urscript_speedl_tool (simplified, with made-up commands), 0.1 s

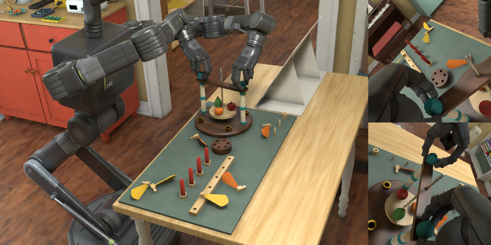R 4 759 1597, 0 100 0, 62 0 -79, 23, tips 15 26 124, 24 65 125, 6 63 125, -9 42 56, -22 42 51. L 147 758 1496, 1 100 0, 66 0 75, 23, tips 14 -26 124, 24 -65 126, 6 -65 125, -10 -41 57, -22 -41 52. Base. Camera 955, -4 52 86, 100 8 0

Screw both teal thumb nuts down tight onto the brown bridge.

right: speedl(in_tool([0.014, -0.002, 0.010, 0.00, 0.00, -1.13]), a=5)
right: rq_move(182)
right: set_thumb([0.000, 0.000, 0.000])
right: set_index([-0.001, 0.022, 0.000])
right: set_middle([0.000, 0.020, 0.001])
right: set_ring([0.000, 0.000, 0.000])
right: set_little([0.000, 0.000, 0.000])
left: speedl(in_tool([0.000, 0.000, 0.000, -0.01, 0.00, -1.22]), a=5)
left: rq_move(182)
left: set_thumb([-0.001, 0.015, 0.000])
left: set_index([0.000, -0.022, 0.001])
left: set_middle([0.000, -0.022, 0.000])
left: set_ring([0.000, 0.000, 0.000])
left: set_little([0.000, 0.000, 0.000])
set_base([0.000, 0.000, 0.00])
